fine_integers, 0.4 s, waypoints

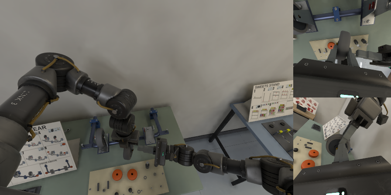R 383 82 192, 0 100 -1, 71 0 70, 0. L 384 140 195, -1 0 -100, -1 -100 0, 30. Base. Camera 134 14 816, 68 10 -73, 15 -99 0
38336,8211,19167,-7361,-17636,-17543,0,38396,14028,19548,31402,-89,-144,2961,0,0,0

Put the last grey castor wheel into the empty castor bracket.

38133,7981,19347,-7333,-17646,-17575,0,38111,13847,19734,31417,-90,-86,0,1715,29,248
